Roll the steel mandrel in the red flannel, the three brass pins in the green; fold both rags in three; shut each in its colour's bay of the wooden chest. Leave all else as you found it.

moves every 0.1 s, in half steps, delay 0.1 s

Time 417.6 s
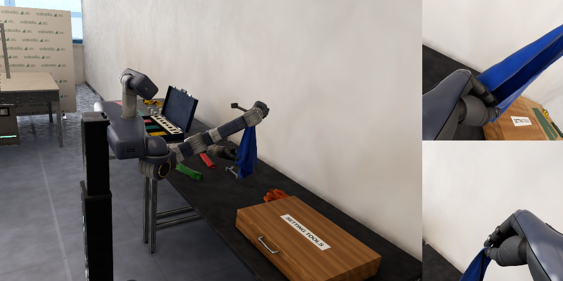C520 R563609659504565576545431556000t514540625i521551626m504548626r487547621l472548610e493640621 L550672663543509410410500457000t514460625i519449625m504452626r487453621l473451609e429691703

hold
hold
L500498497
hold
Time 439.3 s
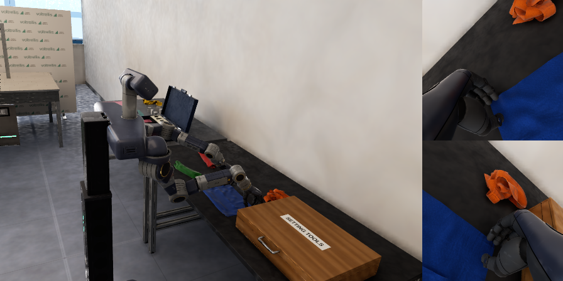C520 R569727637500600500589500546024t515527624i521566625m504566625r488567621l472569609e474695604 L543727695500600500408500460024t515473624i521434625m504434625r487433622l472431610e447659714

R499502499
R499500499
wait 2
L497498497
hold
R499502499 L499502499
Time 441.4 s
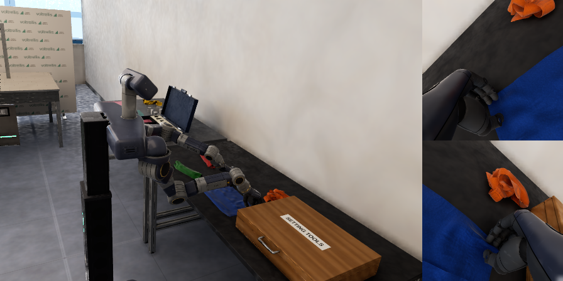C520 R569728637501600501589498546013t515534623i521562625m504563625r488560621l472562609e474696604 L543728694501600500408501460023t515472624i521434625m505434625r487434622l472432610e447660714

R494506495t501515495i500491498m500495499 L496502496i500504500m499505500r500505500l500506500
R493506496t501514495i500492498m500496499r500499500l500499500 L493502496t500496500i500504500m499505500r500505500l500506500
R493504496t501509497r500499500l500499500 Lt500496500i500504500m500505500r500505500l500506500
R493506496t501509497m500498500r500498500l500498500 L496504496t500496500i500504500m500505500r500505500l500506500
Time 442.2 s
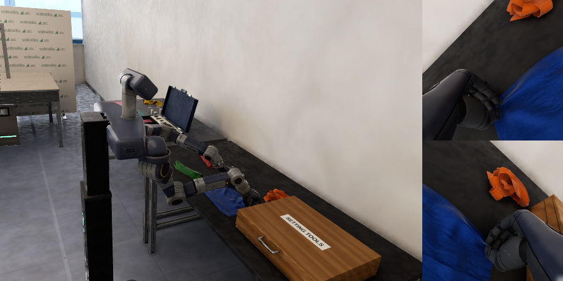C520 R567729636501600501589498546000t516542621i521558624m504557623r488556621l472558609e472697603 L541728694501600500408501460002t515462625i521445625m504446625r487448622l472448610e446660714

R493506496m500497500 L494504495t500495500i500505500m500505500r500505500
R494506495r500499500 Lt500493500i500505500m500505500
R494506495t501512495i500491497m500497499r500498500l500498500 L494506498t501492499i500506498m500505499
Rt501513495m500497499 L494506498t501493498i500504499m500502499
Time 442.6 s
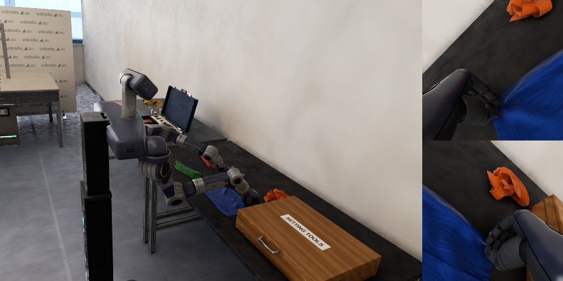C520 R567728636501600501589498546000t516542622i521557625m504556624r488554621l473556610e472697603 L541728693501600500408501460000t515461626i521447626m504450626r487452622l472451609e445660715

Lt502485495i499509497m501505498
Lt502478491i498513495m501506497
Rm500496499 Lt503476490i498514494m501507496
hold
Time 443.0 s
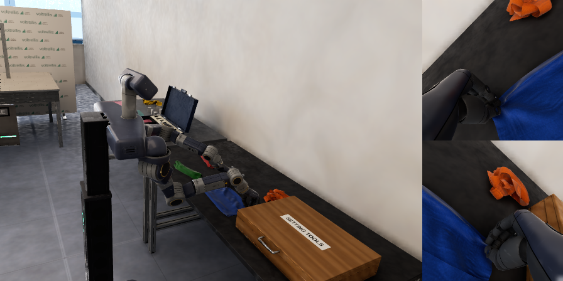C520 R567728636501600501589498546000t516542622i521557625m504556624r488553621l473555610e472697603 L541728693501600500408501460000t514454624i520449626m504452625r487453622l472451609e445660715

Rr500499500
Ri499490497l500499500
R496504496 L497502497
R494500495500500500500t501514495 L494498498501502499500
R493494493501500499500 L493492496504502496500
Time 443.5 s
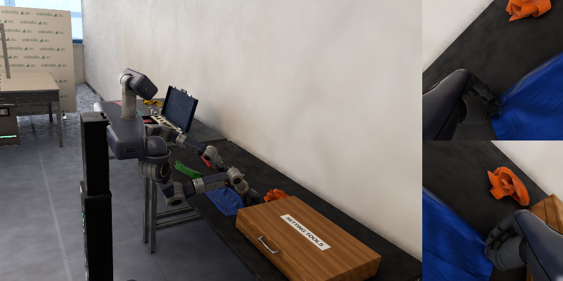C520 R566728636501600501589498546000t516542622i520557625m504555624r488552621l472554610e471698603 L540728693501600501408501461000t514453623i520447626m504452625r487453622l472451609e445660715

R491484492502498494500m501496498r500499500 L490484496504502493500
R490478494504496493500t501514494i500489496l500499500 L488478492504504493500
R488478492504496493500 L487478494504504493500
R491480492502498494500 L490482494502502494500
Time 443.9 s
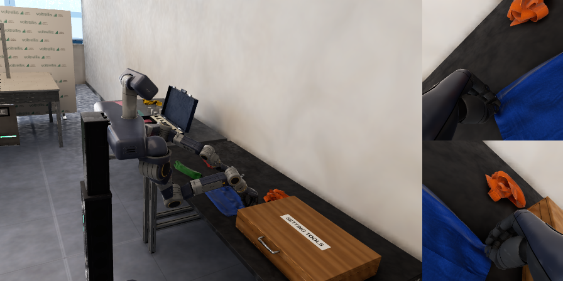C520 R564725635506600503587493548000t516543623i521557625m504555624r488551621l472553610e468700601 L538724692507600504407507463000t514453623i520447626m504452625r487453622l472451609e441660717

R494486495501500496500t501514494 L493486496501502496500
R497492497 L496490496501502496500
R497496497501498499500 Lt502495498i500507497m500500499r500498500l500499500
Lr500497500l500496500
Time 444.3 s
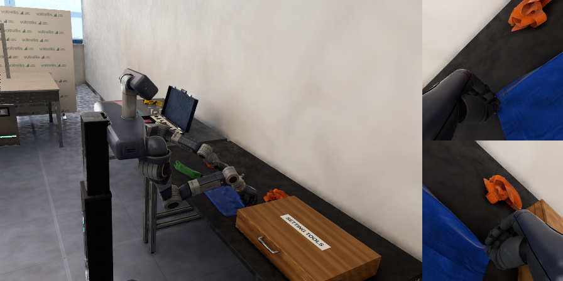C520 R564723634508600504587491549000t516543623i521557625m505555624r488551621l472553609e467700600 L538722692509599504407510464000t514453623i520447626m504452625r487452622l472451609e439660718

R500498497500500500500
Lt501497498i500506498m499500500
Lt501500499i500504499m500499500
R499500499 Li500504499
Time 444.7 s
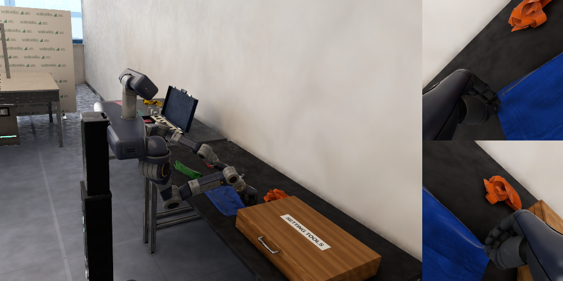C520 R564722634508600504587491549000t516543623i521557625m505555624r488551621l472553609e468700600 L538722692509599504407510464000t514454623i521447626m503451625r487450622l472447609e439660718

Lr500499500
L501500499t500505500i500498500m499494501r500495500l500495501
L503500500500498503500t500515501i501487502m499489502r500490500l499490501
L504500501499498504500t500522501i501483500m499477503r500479501l500482500
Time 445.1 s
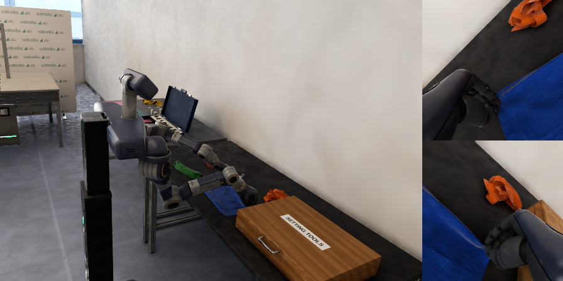C520 R564723634508600504587491549000t516543623i521557625m505555624r488551621l472553609e468700600 L538723692508600504407509464000t514460623i522444626m503445625r487445622l472443610e440660717

L507498501499498504500i500484500m500485500r500484500l501486499
L508500500498498506500i499491498m501490499e518486495
L509500502498498506500i499496499l501496500e519488493
L509500502499498504500t500501500l500498500
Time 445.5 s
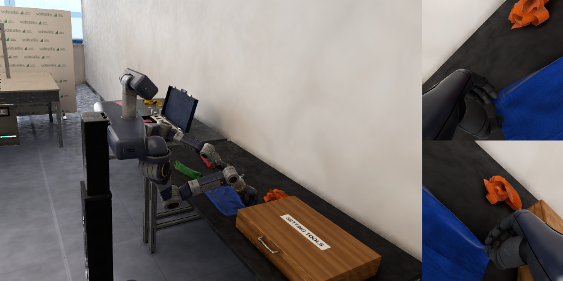C520 R564723634508600504587491549000t516543623i521557625m505555624r488551621l472553609e468700600 L540723693504600502408505462033t514477624i521429626m504430625r487429622l473429609e443658717

L507500501499498504500
L506500502497498503500t501499501i500501500
L507498501497498503500
L506500500499498504500
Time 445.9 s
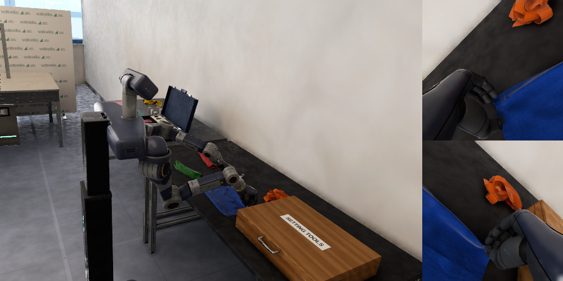C520 R564723634508600504587491549000t516543623i521557625m505555624r488551621l472553609e468700600 L542723694501600501408501461033t515477625i521429626m504429625r487429622l472427609e445658715

L504500498
L503498500499500501500
hold
L499498499
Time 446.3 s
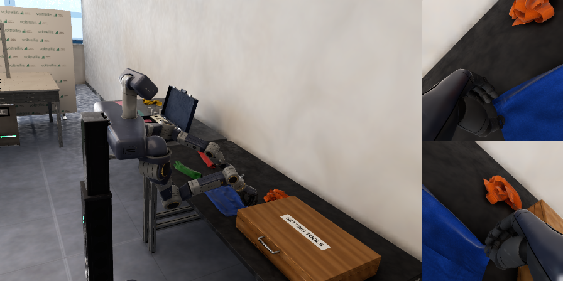C520 R564723634508600504587491549000t516543623i521557625m505555624r488551621l472553609e468700600 L542723694499600500408499460033t515477625i521429626m504429625r487429622l472427609e447657715

hold
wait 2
L497508497
L497516497501500499500
L497520497
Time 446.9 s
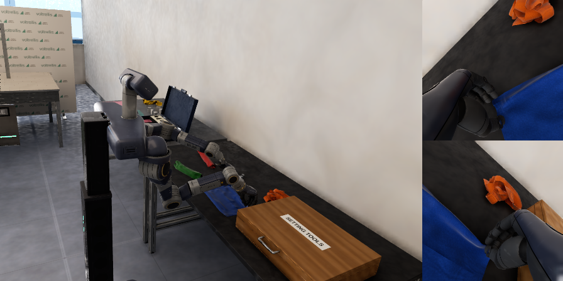C520 R564723634508600504587491549000t516543623i521557625m505555624r488551621l472553609e468700600 L542725694500600500408500460033t515477625i521430626m504429625r487429622l472427609e446659715

L499518499
L500510497
hold
hold
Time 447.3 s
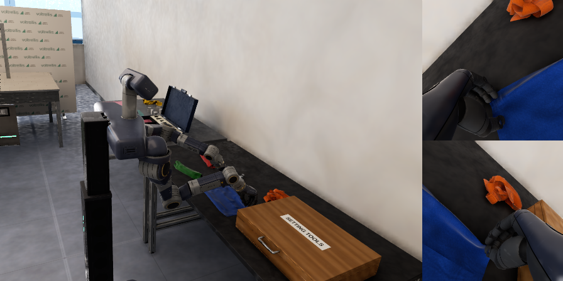C520 R564723634508600504587491549000t516543623i521557625m505555624r488551621l472553609e468700600 L542728694500600500408500460033t515477625i521430626m504429625r487429622l472427609e446660714

hold
L499500499
L499502499
hold
L499502499t500500499
hold
L497504497i499500500
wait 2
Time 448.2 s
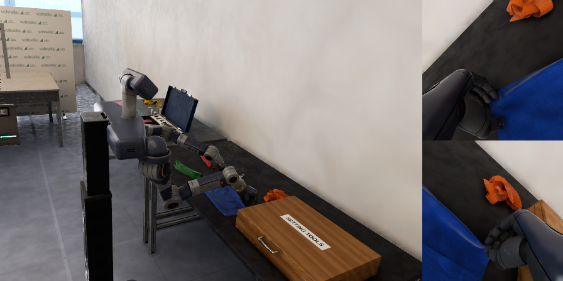C520 R564723634508600504587491549000t516543623i521557625m505555624r488551621l472553609e468700600 L542728694501600500408501460032t515477624i521430625m504429625r487429622l472427609e446661714

Lt500496500i500505500m500505500r500506500l500505500
L496502499
L494502498i500505500m500505500r500506500l500505500
L493502496t500497500i500505500m500505500r500506500l500505500
L493502496t500497500i500505500m500505500r500506500l500505500
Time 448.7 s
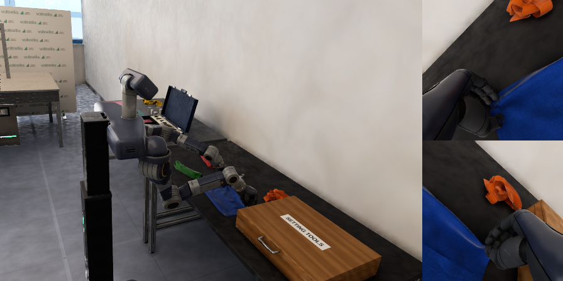C520 R564723634508600504587491549000t516543623i521557625m505555624r488551621l472553609e468700600 L542728693501600500408501460024t515473624i521434625m504435625r487436622l472433609e446661714

L493504496i500505500m500505500r500506500l500505500
Lt500497500i500505500m500505500r500506500l500505500
L493502496t500497500i500505500m500505500r500506500l500505500
L493504496t500497500i500505500m500505500r500506500l500505500
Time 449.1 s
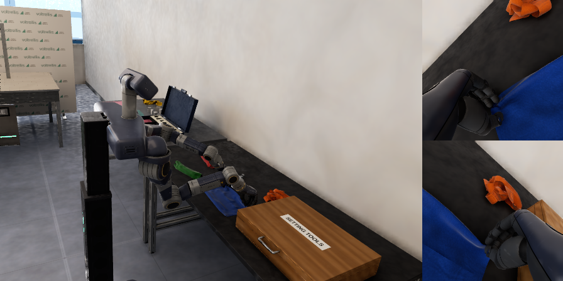C520 R564723634508600504587491549000t516543623i521557625m505555624r488551621l472553609e468700600 L541728693501600500408501460015t515470624i521440626m504441625r487443622l472439609e445661714

L493504496t500496500i500506500m500505500r500506500l500505500
Li500505500m500505500r500506500l501505500
L494504498t500496500i500506500m500505500r500506499l501506500
L493504496t500496500i500506499m500505500l500506500
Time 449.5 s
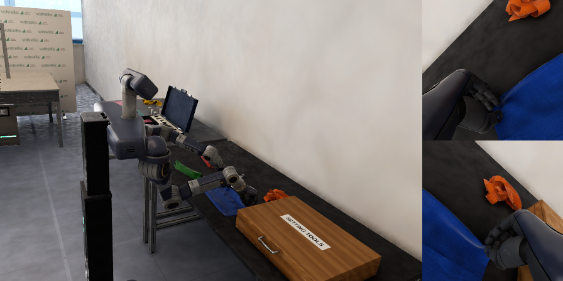C520 R564723634508600504587491549000t516543623i521557625m505555624r488551621l472553609e468700600 L540728693501600500408501460005t515466624i521447626m504447625r487450622l472445609e445661715

L493504496t500496500i500506499m500505500l500505500
L494504498t500495500m500505500
Lt500494500
Lt500496500i500502500m500501500
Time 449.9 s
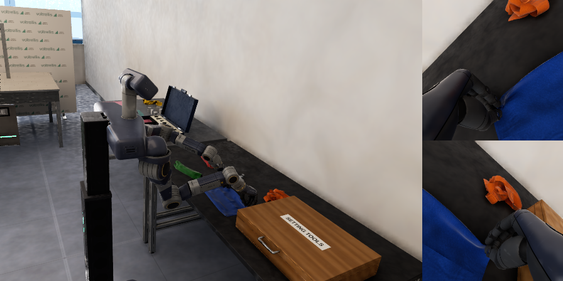C520 R564723634508600504587491549000t516543623i521557625m505555624r488551621l472553609e468700600 L540728692501600500408501460000t515465625i521451625m504452626r487453621l472451609e445661715

Lt500490497i500506498m501503499
Lt501482493i499511495m501505497
Lt502477490i498514494m501507496
L497498497501500499500t502477491
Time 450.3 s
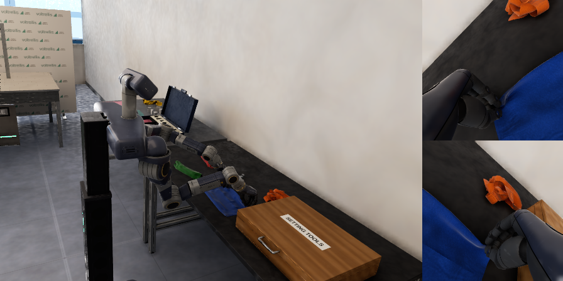C520 R564723634508600504587491549000t516543623i521557625m505555624r488551621l472553609e468700600 L540728692500600500408501460000t515463625i522450625m504453626r487453621l472451609e445661715

L494496498
L491492498503502497500
L490484496502504494500
L488478495504504493500
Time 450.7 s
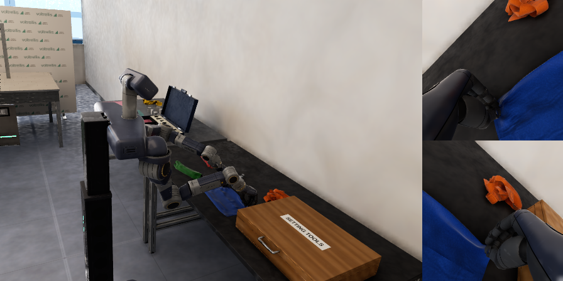C520 R564723634508600504587491549000t516543623i521557625m505555624r488551621l472553609e468700600 L539727692502600502408503461000t514462624i517450625m504454625r487453621l472451609e443661716

L487478497505502491500
L490482496504502493500
L494486498502502494500
L497490497
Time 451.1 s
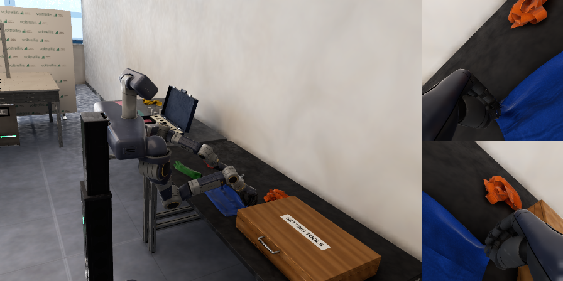C520 R564723634508600504587491549000t516543623i521557625m505555624r488551621l472553609e468700600 L537723692508600504407509463000t514462624i517450625m504454625r487453621l472451609e439661718

hold
hold
hold
hold
R494492495501500496500 L493492496501502499500
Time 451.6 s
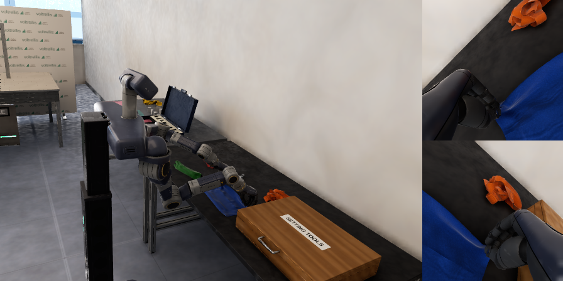C520 R564723634508600504587491549000t516543623i521557625m505555624r488551621l472553609e468700600 L537722692509599504407510464000t514462624i517450625m504454625r487453621l472451609e439661718

R490486491502500494500 L487486494502502494500
R482482487505498491500 L480484493505502491500
R476482484505498488500 L474484490506502490500e476502508
R475488483506498487500 L472488489505502488500e474504509
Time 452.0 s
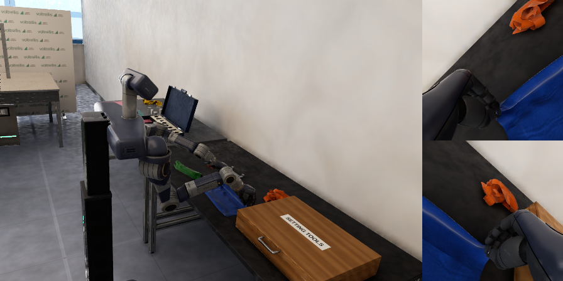C520 R561719632515599507586484549000t516543623i521557625m505555624r488551621l472553609e463704596 L533719691515599508408517466000t514462624i517450625m504454625r487453621l472451609e435661720

R475494483506498487500 L472494489505502488500
R473500482506498487500 L471500485506502487500
R472502480506498487500 L471502485506502487500
R471504482506498487500 L469504486508502488500
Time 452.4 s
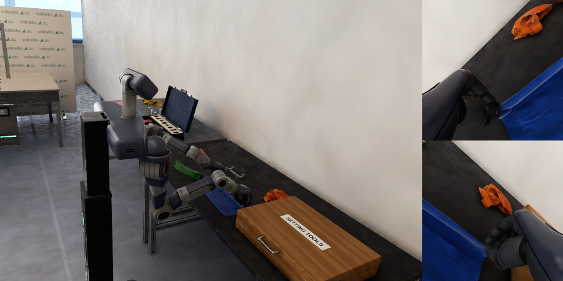C520 R555719629525596512582472549000t516543623i521557625m505555624r488551621l472553609e456710585 L527719688525596511409527468000t514461624i517450625m504454625r487453621l472451609e427666720

R471506482506498487500 L469504486508502488500
R472510483506500487500 L471508488506500487500e469528496
R475512486506500487500 L474512487508500485500e470530492
R477518487506500487500 L476514484508500485500
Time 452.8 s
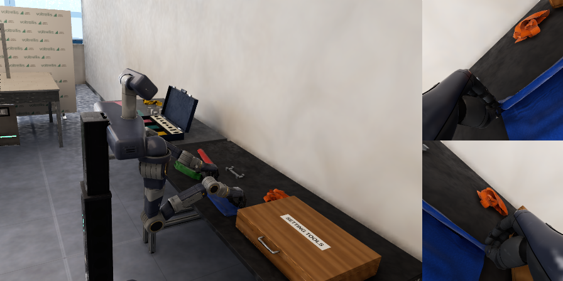C520 R550720626535592516579462548000t516543623i521557625m505554624r488551621l472553609e450715568 L522720686534592517412538470000t515460624i517450625m504455625r487453621l472451609e420673719

R479520487506500487500 L478520486506500487500
R482518490505500488500 L482520490504500490500
R487514494504498493500 L487514494504500493500
R493508496
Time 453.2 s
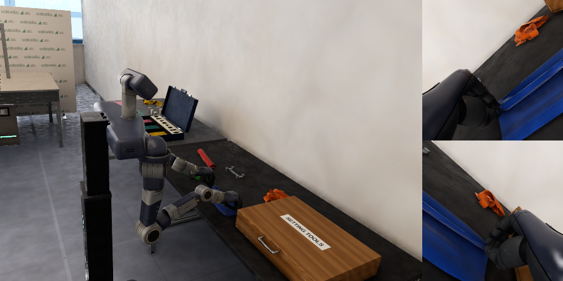C520 R547724624542588520575453547000t516543622i521557625m505554624r488551621l472553609e450715552 L518724684542589520416546472000t515460624i517450625m504455625r487453621l472451609e414679716

R497504497 L499502499
hold
hold
hold
Lt502481492m500504498
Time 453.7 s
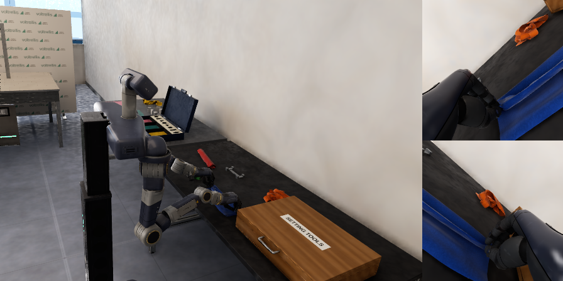C520 R546725624542588520575453547000t516543622i521557625m505554624r488551621l472553609e450715551 L518725684542589520416546472000t515460624i517450625m504455625r487453621l472451609e414680716

R499496499t500507497i499493498m500500499r499503501l500503500 L499496499t501487495i503508497m500499499r500495501l499496500
R499494499t499496500i499501499m500505500r499509501l499508500 Lt500500499i503497500m500489501r500489501l499490501
Rt499488502i500506500m499509501r500507499l500512500 L499496499t499509500i503489500m500479503r500488500l500484500
R500496497t499486502i500508500m499509501r500510500l500508500 L499494499t498511500i502486500m500483501r500486501
Rr500507500l501507500 Lt499511501i502487500r501492500l501493499
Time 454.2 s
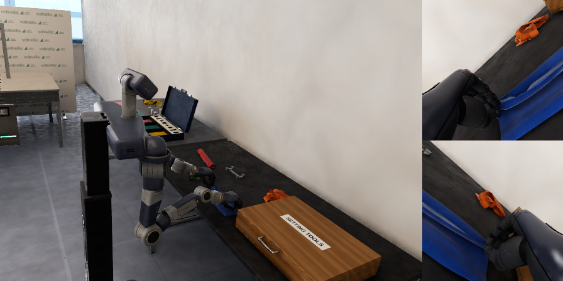C520 R546724624542588520575454547009t515537623i521560625m504561625r487558621l472562610e450715552 L518724684542589520416546472007t515464624i520444625m504441626r487443622l472439610e414679716

Rt500495500m500502500 Lt500505500i501494500m500498499r501494500l500496500
Rt500499500 Lt500501500i500499500l500498500
hold
hold
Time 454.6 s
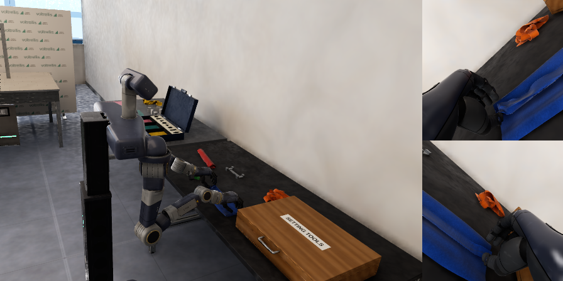C520 R547724624542588520575453547021t515529624i521565625m504565625r487565622l473567609e450715552 L518724684542589520416546472021t515471624i521435626m504436626r488435622l472434609e414679716

R500496500499502504500t500496500i500504500m500504500r500504500l500504500 L500496500496500504500t500503500i500497500m500496500r500496500l500496500
R501494501495502512500 L503494500494500510500
R503492503491500519500i500503500 L504492501493500517500i500497500
R504492504487500523500 L506492502490500523500
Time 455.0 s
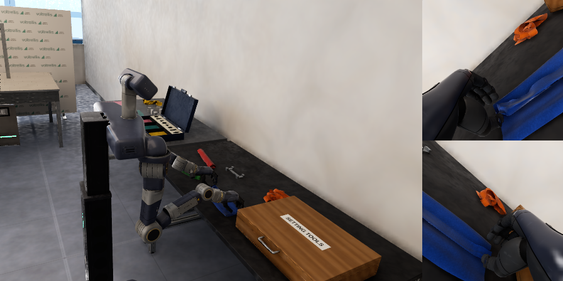C520 R547723624535592516579462548028t515526624i521568625m504568625r487568622l473570609e450715561 L519723684535592517413538470027t515474624i521432626m504432626r488431622l472430609e417676718

R506494505487500526500e509484613 L507494501487500526500e541450517
R504494504487500526500e516478605 L507496498487500526500
R502496504489500525500 L508496497487500526500
R502498504489500525500 L507496495487500526500
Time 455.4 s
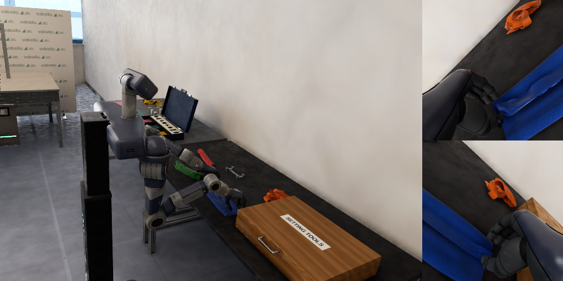C520 R547723625516598507584482551028t515525624i521568625m504569625r487569622l473571609e453711583 L520723684516599507407517468028t515474624i521432626m504432626r488431622l472430609e426666721

R502498504487500526500 L505498494487500526500
R503500505487500526500 L505500494489500525500e535468499
R502502504490500520500 L504500496490500520500e528474498
R500500503494500513500 L503500497492500515500
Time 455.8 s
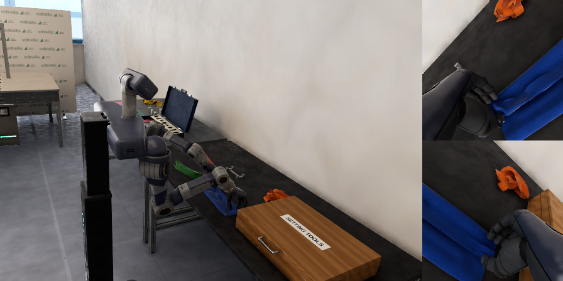C520 R547723626497600499585503552028t515525624i521568625m504569625r487569622l473571609e460704595 L520723683497600499406497467028t515474624i521432626m504432626r488431622l472430609e433659721

R497498500496500507500
hold
hold
hold
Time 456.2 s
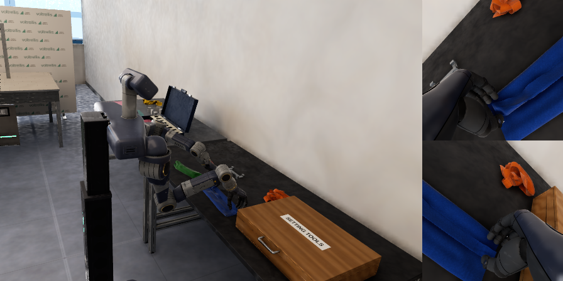C520 R547723627494600497585507552028t515525624i521568625m504569625r487569622l473571609e462703597 L520723683494600497406494467028t515474624i521432626m504432626r488431622l472430609e434658721

R500500503501500501500 L505500494499502501500
R500500508499498504500 L509500490499502504500
R499500516498496506500 L512500487496504507500
R497502519498496509500 L513502485496504507500
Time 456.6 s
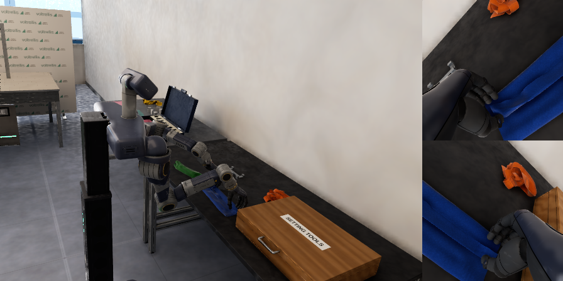C520 R547723629491600496584510553028t515525624i521568625m504569625r487569622l473571609e463702599 L522723681491599495405490469028t515474624i521432626m504432626r488431622l472430609e437658720

R491504516499496507500 L509502484498502506500
R487506512 L502504483499502504500
R483508507 L495506482
R482506502500500500500 L489506485
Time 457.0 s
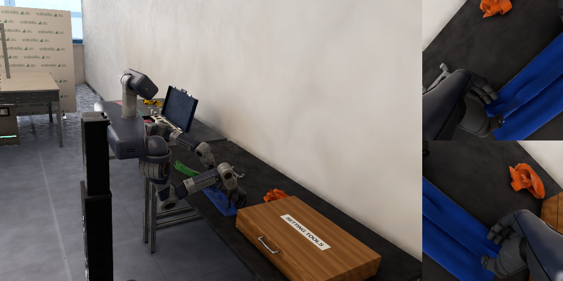C520 R545725632488599495583513554028t515525624i521568625m504569625r487569622l473571609e463702600 L523725678487599494405486471028t515474624i521432626m504432626r488431622l472430609e440659718

R481504497 L485504487500500500500e499500501
R481502494 L481504488e495498503
R481502491 L479500487e492502503
R480500490 L478500489e492502503
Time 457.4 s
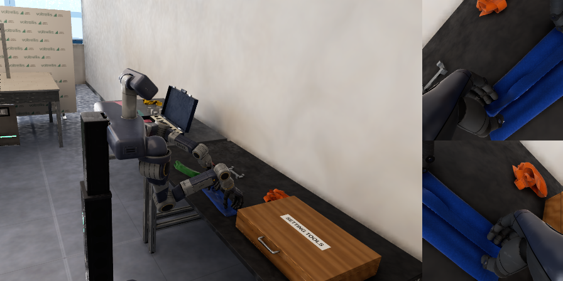C520 R541726631488599495583513554028t515525624i521568625m504569625r487569622l473571609e460703597 L520725676488599494405486471028t515474624i521432626m504432626r488431622l472430609e438659719

R480500490 L478500489
R480500490 L480498490
R480498490 L481498488
R479498487e487504494 L479498487
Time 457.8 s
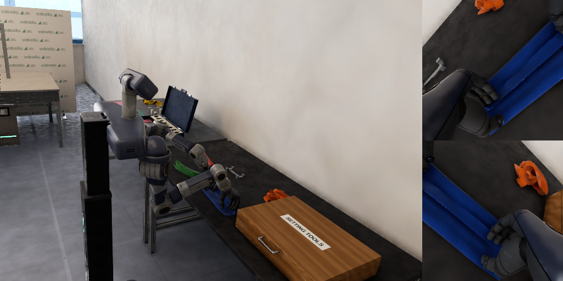C520 R536725629488599495583513554028t515525624i521568625m504569625r487569622l473571609e457706594 L515725673488599494405486471028t515474624i521432626m504432626r488431622l472430609e436659719

R479500487 L478500489
R478500489 L478500489
R477500487 L478498489
R478498489 L477498487
